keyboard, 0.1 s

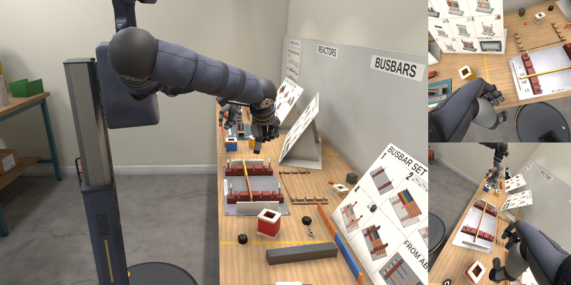R 126 344 841, 2 100 4, 26 -4 96, 29, tips 16 17 107, 16 77 107, 6 44 74, -10 41 66, -21 39 59. L 42 432 1354, -39 85 -37, -85 -48 -21, 19, tips 15 -30 124, 22 -64 125, 4 -64 125, -13 -64 122, -27 -66 109. Base. Camera 1464, 0 36 93, 100 1 0

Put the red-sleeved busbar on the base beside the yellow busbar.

R> a1 L> a2 r1 w30 k1 l1 x1
